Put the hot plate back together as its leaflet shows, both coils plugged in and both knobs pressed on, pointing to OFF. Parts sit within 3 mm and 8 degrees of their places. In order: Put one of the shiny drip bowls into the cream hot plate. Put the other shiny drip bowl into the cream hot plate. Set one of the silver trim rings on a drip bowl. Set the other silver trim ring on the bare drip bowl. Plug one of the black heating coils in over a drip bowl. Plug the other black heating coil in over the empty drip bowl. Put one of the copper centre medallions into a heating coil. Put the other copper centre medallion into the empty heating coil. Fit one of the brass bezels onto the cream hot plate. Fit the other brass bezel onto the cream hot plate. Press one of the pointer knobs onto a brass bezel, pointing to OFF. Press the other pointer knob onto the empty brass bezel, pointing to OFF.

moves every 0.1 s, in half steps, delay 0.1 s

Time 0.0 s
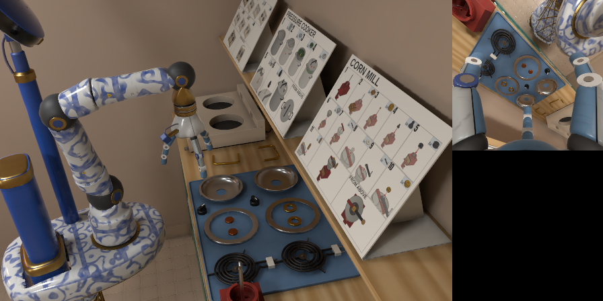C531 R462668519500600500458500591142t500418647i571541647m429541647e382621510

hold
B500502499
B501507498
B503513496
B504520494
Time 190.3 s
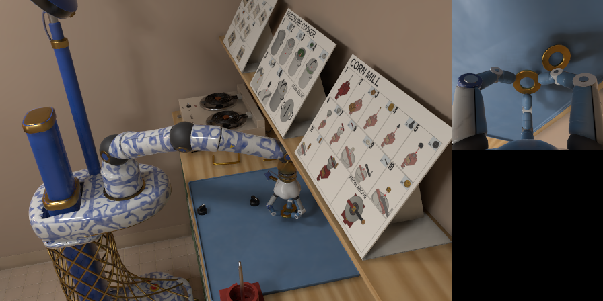C531 R531751556500600500598500518040t500470633i524513632m476513632e452672562

B500531499
B500516500
hold
R501502497502500499500
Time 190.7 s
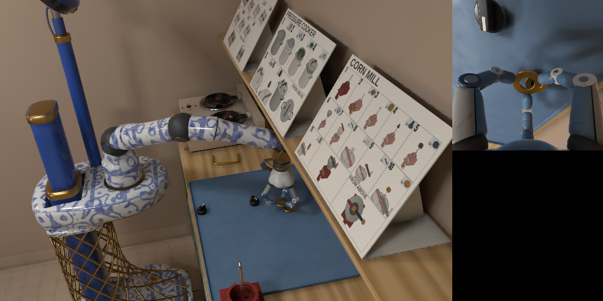C531 R529750569500600499598500518040t500470633i524513632m476513632e450672575

R501500497
hold
hold
hold
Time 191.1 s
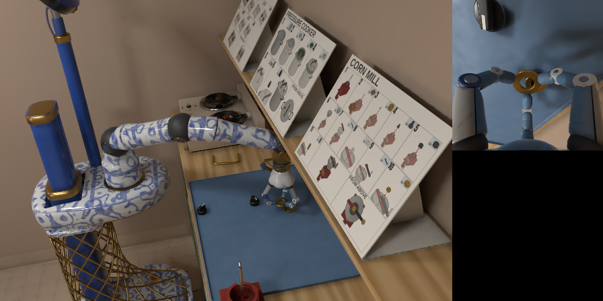C531 R529750568500600500598500518040t500470633i524513632m476513632e450671574

R488498518i496496497
R475498541
R460494566
R450490583
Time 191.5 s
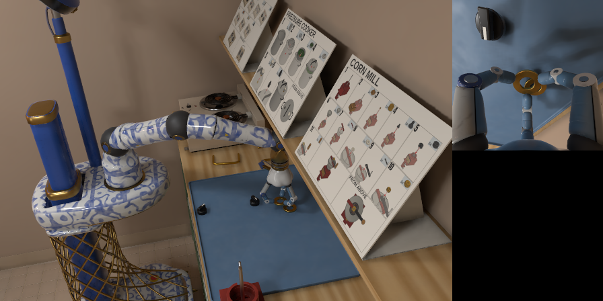C531 R527750572500600500598500518040t500470633i524513632m476513632e448668574

R445488593
R443486597e473444521
R444484599
R445480598
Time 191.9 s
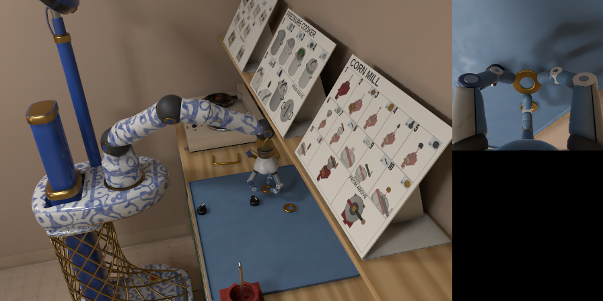C531 R516748590501600500598499518040t500470633i524512632m476513632e442655578

R447480599
R447482596
R447484599i495499498e484468537
R447484599e486472536
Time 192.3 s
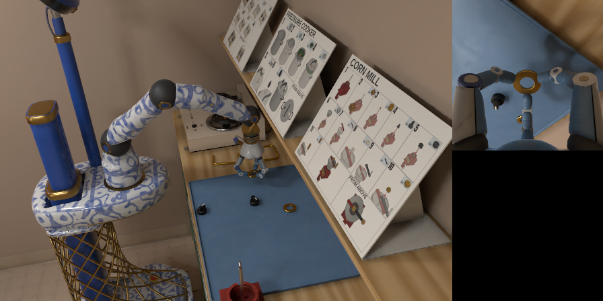C531 R505745611501600500598499518040t500470633i524512632m476513632e437645586

R447484599e488474539
R445484598
R445486598
R447486596
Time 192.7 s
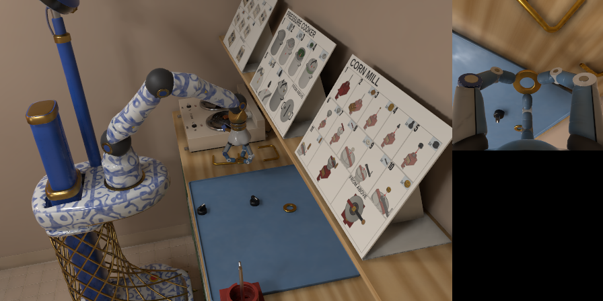C531 R493741634501600500598499518040t500470633i524512632m476513632e433637597

R447484596
R445482598e493488543
R445482598e495492542
R447482596499500503500e497494546
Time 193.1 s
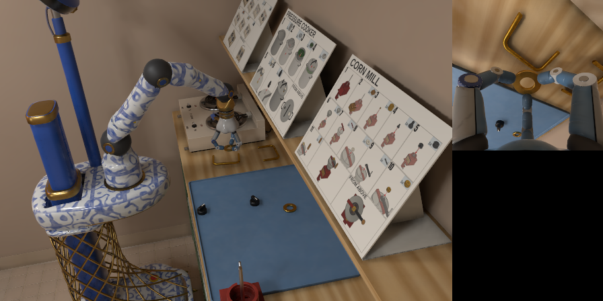C531 R483738652501600500598499518040t500470633i524512632m476513632e431634605

R447482596e498496547
R447484596e499498549
R447486596e500502550
R448486601e503506554
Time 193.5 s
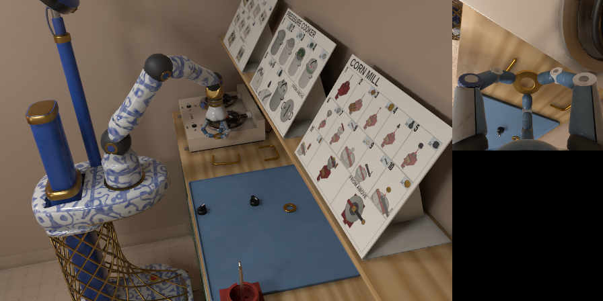C531 R472735673500600499598500518040t500470633i524512632m476513632e431633615

R450488601e505512557
R450490601e506516559
R453494602e507520563
R454494604e507524568
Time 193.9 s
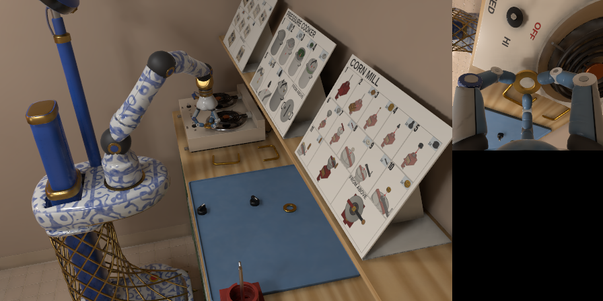C531 R462732694500600499598500518040t500470633i524512632m476513632e432636627

R459496603e507530570
R462498604e503536575
R463500605e501540579
R464500607e496546583
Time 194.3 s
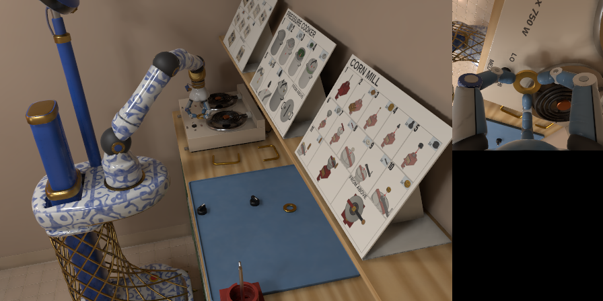C531 R453732716500600499598500518040t500470633i524512632m476513632e433642642

R467502607t500502499i494499498m504497499
R465504606
R465506601502498499500m504497498
R464508592i496499498
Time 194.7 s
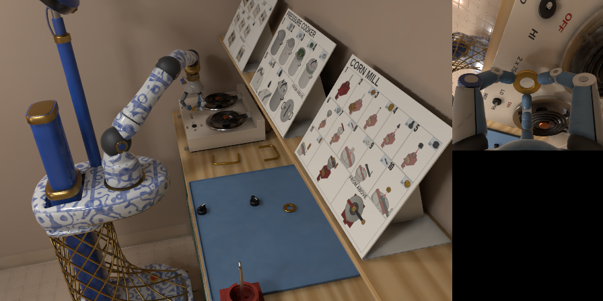C531 R446732738499600499598501518040t500470633i523513632m475512633e431653660

R470508574m506498497
R479506548
R490502524
R496500508i497499498m504498497
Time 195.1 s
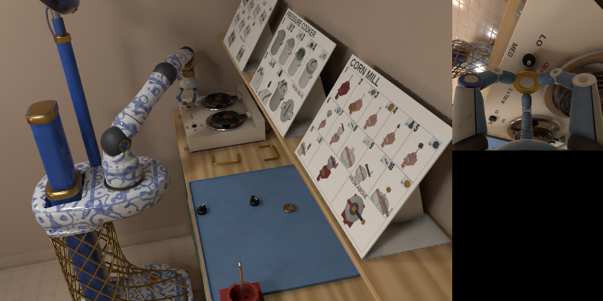C531 R440733754500600499598500518040t500470633i523513632m475512633e424664674

Rt500501499i498499499m504499498
hold
hold
R492498510t500502499i496499498m505498498
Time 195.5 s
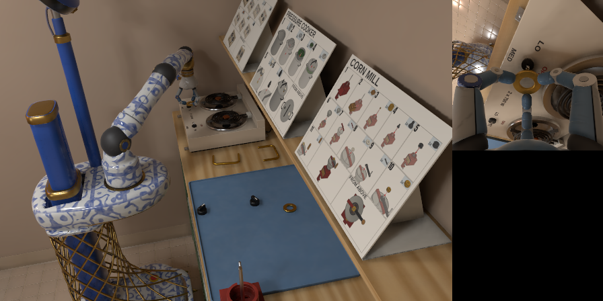C531 R439733755500600500598500518040t500470633i523513632m475513632e424664675

R485500520
R483504521
R487508513
R493516507
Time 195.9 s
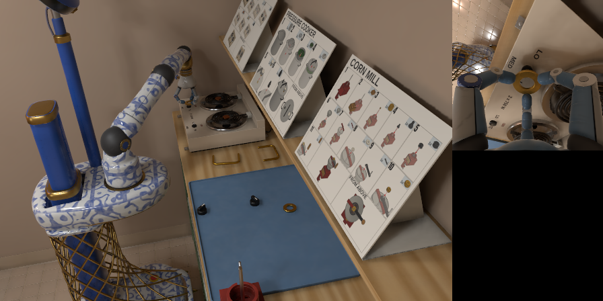C531 R437734758500600500598500518040t500470632i523513632m476513632e422666678

R498524504
R500526500
R502520499i497499498m504498498
Rt500501500i499499500m501499499
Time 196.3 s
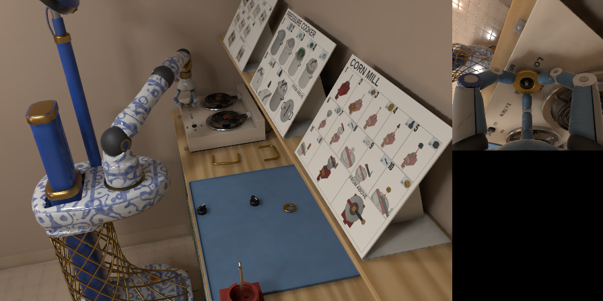C531 R436738759500600500598500518040t500470632i523513632m475513632e421668679

Rt500499501i500500501m499500500
R500508500t500498501i501500501m499501500
Rt500497501i502501501m498501500
Rt500497501i503501500m498502500
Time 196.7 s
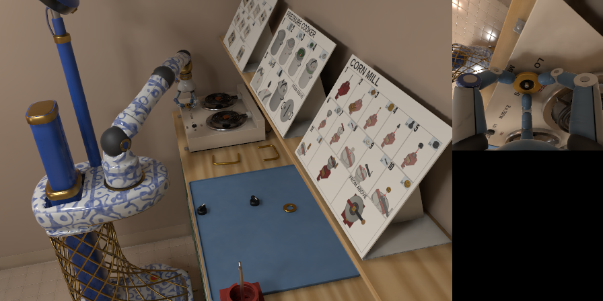C531 R436739759500600500598500518042t500469632i524514632m475513632e422669679

Rt500497502i504502501m497502502
Ri503502502m497502502
Rt500500501i502502502m498502502
hold
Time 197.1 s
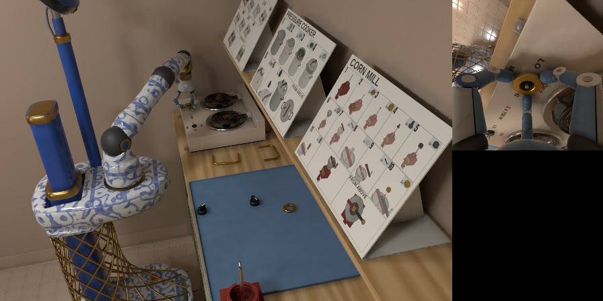C531 R436739759500600500598500518050t500465634i528516633m471515634e422669679

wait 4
R499500498
hold
hold
hold
R498500501
R495500503
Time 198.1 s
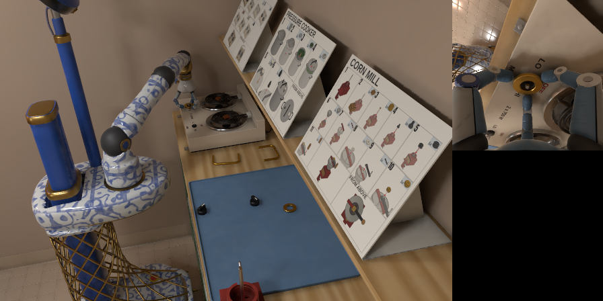C531 R436739759500600500598500518050t500466634i528516634m471516634e422668679

R493502505
R495502503
R497500502m500501500
R498500501
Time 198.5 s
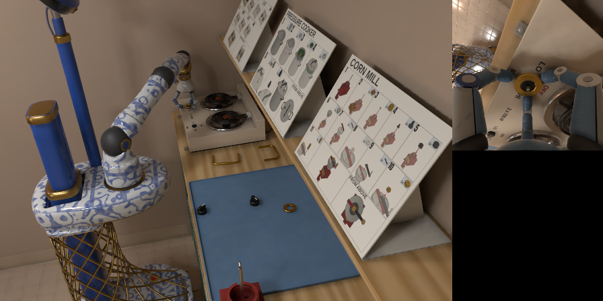C531 R435740759500600500598500518050t500466634i528516634m471516634e421669680

R502500499
R504500495
R504500495
hold
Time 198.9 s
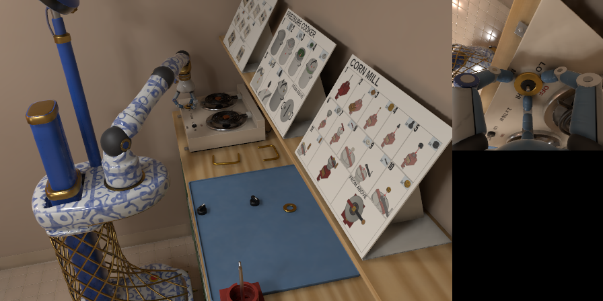C531 R435740759500600500598500518050t500466634i528516634m471517634e421669679

hold
hold
R500494500
R500486500
R500474500
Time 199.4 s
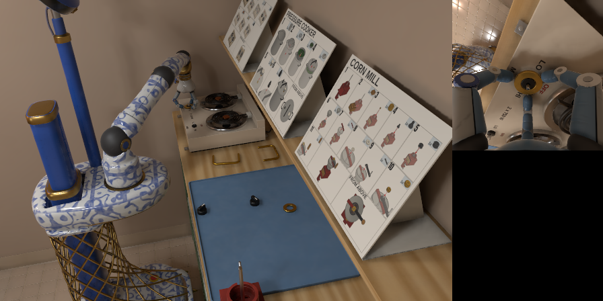C531 R435738759500600500598500518050t500466634i528516634m471517634e421668679

R501468497i501501501
R504472485e512482485
R512480468
R523486438
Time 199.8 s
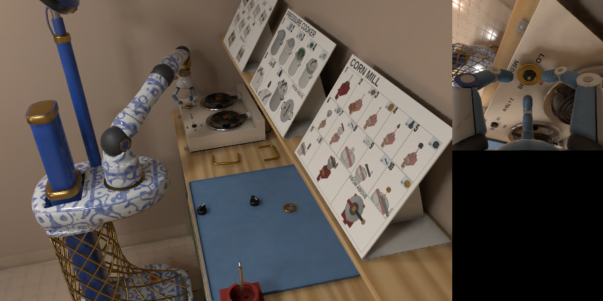C531 R436734757500600500598500518051t500466634i529517635m471517634e422666678

R529488415
R535490399
R538492392
R538494389e525444408
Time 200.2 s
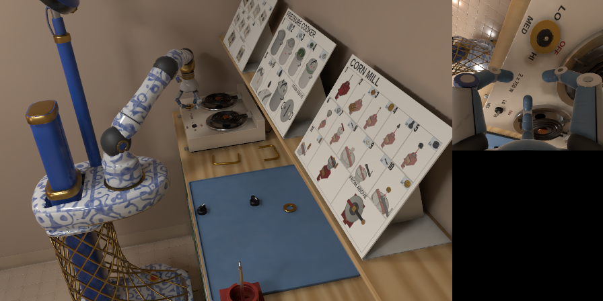C531 R442732739501600501598499518051t500466634i529517635m471517634e428653663

R538496389e519452410
R541498390e509456414
R541500390e501460417
R542500391e498464422
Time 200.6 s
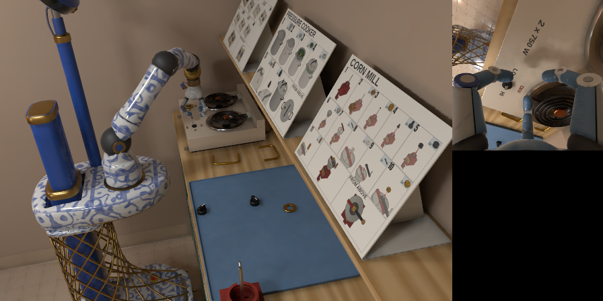C531 R450731716501600501598499518051t500466634i529517635m471517634e432642644

R542502391e493468425
R543504393e490472429
R543508393e489480435
R547512395e492486438
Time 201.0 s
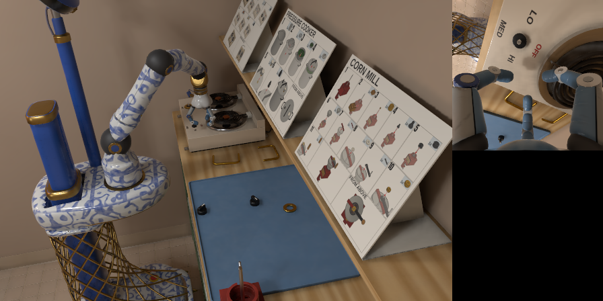C531 R459732693500600501598500518051t500466634i529517635m471517634e430634628

R548516397e495490443
R547518395e494492446
R543518393e490492446
R538514392e488492447
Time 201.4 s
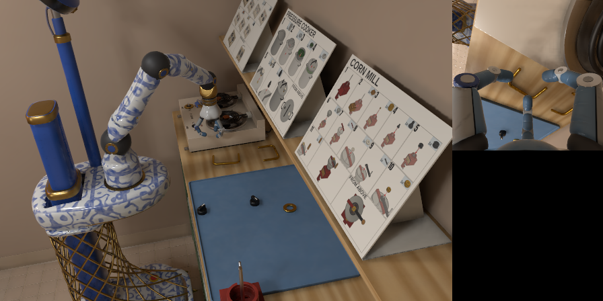C531 R468735671500600500598500519051t500466634i529517635m471517634e429632615

R538508392e486494447
R541506393e488496450
R542506391e491500451
R545506392e493504451
